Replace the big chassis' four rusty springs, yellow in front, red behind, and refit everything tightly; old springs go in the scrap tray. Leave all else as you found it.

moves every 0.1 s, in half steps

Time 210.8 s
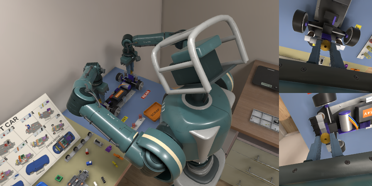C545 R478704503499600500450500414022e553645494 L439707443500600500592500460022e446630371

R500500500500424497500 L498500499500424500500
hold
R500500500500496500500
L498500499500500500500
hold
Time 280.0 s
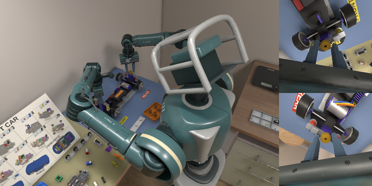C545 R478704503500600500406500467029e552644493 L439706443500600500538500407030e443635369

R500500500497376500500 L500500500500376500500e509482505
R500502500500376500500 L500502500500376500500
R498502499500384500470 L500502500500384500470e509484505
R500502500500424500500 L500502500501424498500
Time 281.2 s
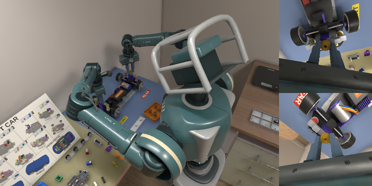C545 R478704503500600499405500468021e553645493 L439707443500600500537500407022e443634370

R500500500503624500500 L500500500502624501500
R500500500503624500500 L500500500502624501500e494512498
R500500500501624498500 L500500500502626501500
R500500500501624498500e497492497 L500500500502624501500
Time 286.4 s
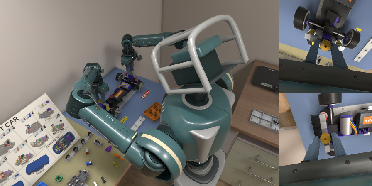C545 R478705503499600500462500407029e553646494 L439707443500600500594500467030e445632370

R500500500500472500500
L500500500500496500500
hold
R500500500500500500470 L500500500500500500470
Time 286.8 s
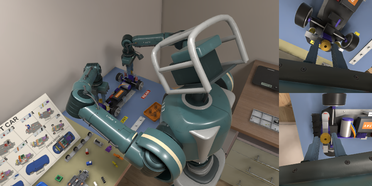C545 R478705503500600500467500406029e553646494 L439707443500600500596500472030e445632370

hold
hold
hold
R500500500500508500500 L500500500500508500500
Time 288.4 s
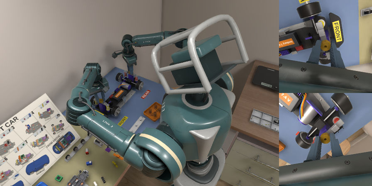C545 R478705503500600500467500594021e552643493 L439707443500600500407500462022e441640369

R500500500503624500500e497488497 L500500500500624500500e497510497
R500500500503626500500 L500500500502624501500
R500500500503626500500 L500500500502624501500e497508500
R499500502503626500500 L500500500502624501500
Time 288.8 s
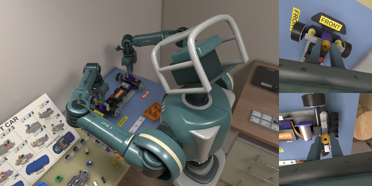C545 R478705503500600499551501586022e552641493 L439707443501600500412500548022e441642368

R499500502503628500500 L500500500500626503500e498506499
R500500500503630500500 L500500500500628503500
R500500500501630498500e495486496 L500500500502628501500e498504499
R500500500501628498500 L500500500502626501500
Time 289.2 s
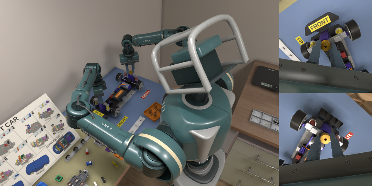C545 R478705503500600500599500513022e552639492 L439707443500600500482500598023e440644368

R500500500501628498500 L500500500502628501500
R500500500503630500500 L500500500502628501500e498504499
R500500500503628500500e495488496 L500500500500628500500
R500500500501626498500 L500500500499628502500
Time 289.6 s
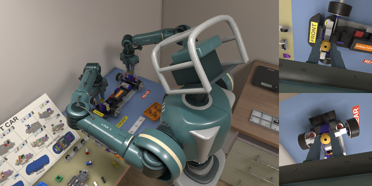C545 R478705503500600500573500431023e552637492 L439707443500600499565500576023e440645368

R500500500500630500500 L500500500502630501500
R500500500500612500510 L500500500503614500507
R499498502500530500507 L500500500500532500500e500498497
R500498500498440499500 L500498500500438500500
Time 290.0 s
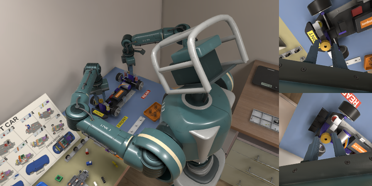C545 R478704503500600500536500407030e551636491 L439707443500600500592500540030e440646368

R500498500498390499500e497504500 L499498502500388500500
R500500500500378500500 L499498502500378500500
R500500500500378500500 L500500500501378498500e502488501
R503502500498376499500 L501500498501376498500
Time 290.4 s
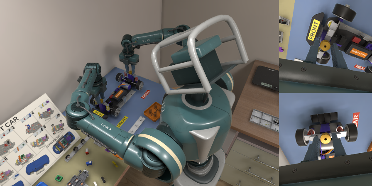C545 R478704503500600500594500467030e551638492 L439707443500600500529500596030e440645368

R500502500498376499500 L500502500500376500500
R499502502499384502470 L500502500498384499470
R500502500499426502500 L500502500500426500500e502494501
R500502500500472500500 L500500500500472500500
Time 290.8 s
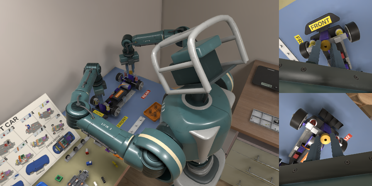C545 R478705503500600500595500531022e552640492 L439707443499600500464500593023e440644368

hold
R501500498500506500500 L500500500500508500500
R501500498500548500500 L500500500500548500500
R500500500501594498500e495488496 L500500500500596500500e498506499
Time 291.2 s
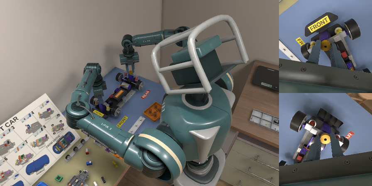C545 R478705503499600500599501511022e552640492 L439707443500600500484500599023e440644368

R500500500501622498500 L500500500500622500500
R500500500501628498500 L500500500500626500500e500502500
R500500500501628498500 L500500500502628501500
R500500500501618498500 L500500500502620501500
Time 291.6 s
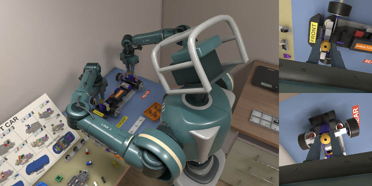C545 R478705503500600500572500431023e551638492 L439707443500600500566500575023e440645368

R500500500501578498500 L500500500502580501500
R500500500500532500500
R500500500500510500500
hold
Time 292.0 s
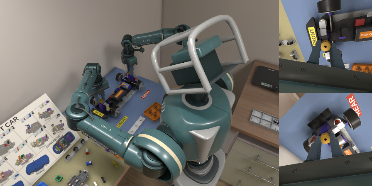C545 R478705503500600500555500416022e551637492 L439707443500600500581500558022e440646368

hold
R500500500500552500500e497488497 L500502500500552500500e502498501
R500500500500594500500 L500502500500594500500
R502500501500576500500 L500500500500576500500
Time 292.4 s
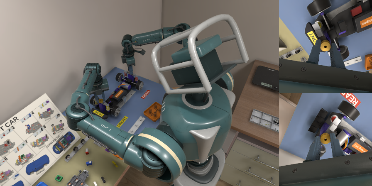C545 R478705503500600500519500402023e551635491 L439707443500600500597500524023e440646368

R500500500500534500500 L500500500500534500500
hold
hold
R499500502501502498515 L500500500500502500515
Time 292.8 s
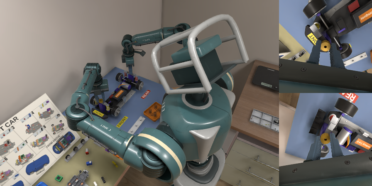C545 R478705503500600500513500401023e551635491 L439707443500600500598500517022e440647368

hold
hold
hold
R500498500500500500540 L500498500500500500540
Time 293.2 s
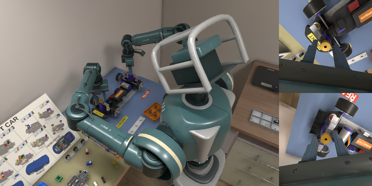C545 R478705503500600500512500401041e550635491 L439707443500600500599500517041e440647368

R500486500500500500540 L500490500500500500540
R501470498500500500540 L501476498500500500540
R504444495499500502540 L504454495500500500540
R508424488499500502540 L508434491500500500540
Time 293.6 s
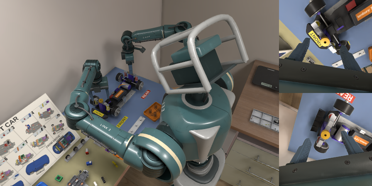C545 R479697503500600500512500401077e552632491 L440700442500600500599500517077e440645367

R519416475500500500537 L522428477500500500537e496456478
R530424462 L536434462
R529446467 L546446453
R520468477 L546458453
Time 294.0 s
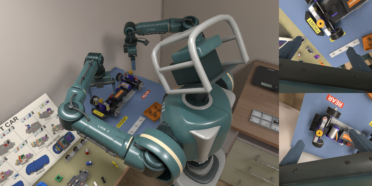C545 R484683496500600500512500401109e558625490 L448687435500600501599500517110e438636361

R510488488 L536474462
R504496495 L522484477
R500500500 L512494489
hold
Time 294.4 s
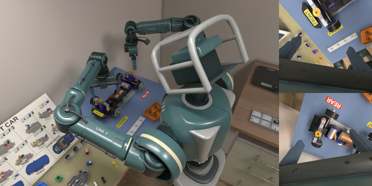C545 R485682495500600500512500401109e560624490 L452684430500600500599500517110e437634357

hold
hold
hold
hold
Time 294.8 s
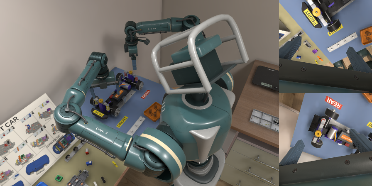C545 R485682495500600500512500401109e560624490 L452684430500600500599500517110e437634357

hold
hold
hold
hold
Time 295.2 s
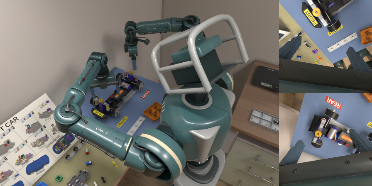C545 R485682495500600500512500401109e560624490 L452684430500600500599500517110e437634357

done
